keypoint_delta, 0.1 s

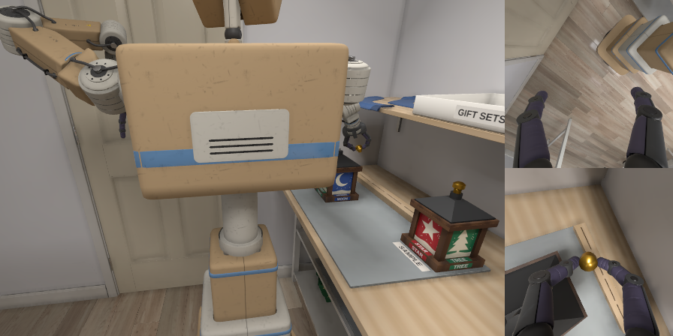R 468 325 1080, 45 80 41, 88 -32 -34, 24, tips 0 -21 146, 0 19 146. L -403 205 832, 0 100 -1, 78 -1 -62, 126, tips 0 75 146, 0 -74 147. Base. Camera 543, 0 36 93, 100 1 0

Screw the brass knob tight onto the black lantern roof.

R478458509477522457452540463t500510497i500485494 L500500500 B500500500
